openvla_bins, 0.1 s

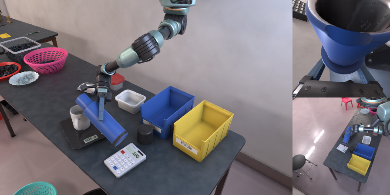R -189 101 927, 4 89 -45, -22 45 87, 73. Camera 737, 1 -82 -57

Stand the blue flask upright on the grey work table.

132 125 122 137 118 136 202
